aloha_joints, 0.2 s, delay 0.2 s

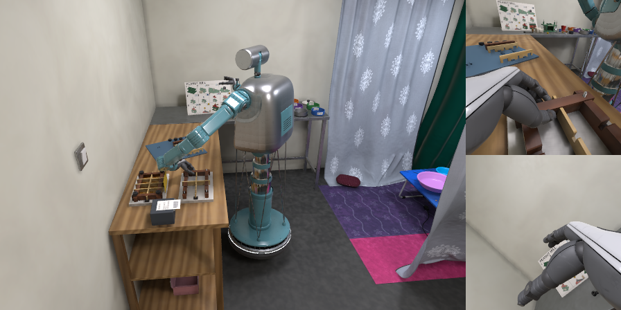R joints 6 13 1 138 -31 -51 119, 499 -326 402, 97 23 7, 22 -97 11, 96, tips 15 -12 123, 21 106 124, 4 106 125. L joints 32 67 -64 62 -40 80 107, 269 398 45, -58 -41 -71, -57 82 -2, 15, tips 15 -32 124, 22 -61 125, 4 -62 125. Torso joints 370. Base. Camera -785 1673 1020, 46 -76 -47, -86 -51 -1
[0.557, 1.174, -1.124, 1.088, -0.701, 1.404, 1.859, 0.15, 0.015, -0.032, 0.124, 0.022, -0.061, 0.125, 0.004, -0.062, 0.125, 0.101, 0.233, 0.015, 2.403, -0.540, -0.898, 2.079, 1.00, 0.015, -0.012, 0.123, 0.021, 0.106, 0.124, 0.004, 0.106, 0.125, 0.370, 0.000, 0.000, 0.000]

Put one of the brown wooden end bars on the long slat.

[0.558, 1.170, -1.125, 1.082, -0.703, 1.405, 1.857, 0.07, 0.016, -0.034, 0.124, 0.022, -0.060, 0.125, 0.004, -0.061, 0.125, 0.101, 0.232, 0.014, 2.403, -0.540, -0.898, 2.079, 1.00, 0.015, -0.012, 0.123, 0.021, 0.106, 0.124, 0.004, 0.106, 0.125, 0.370, 0.000, 0.000, 0.000]
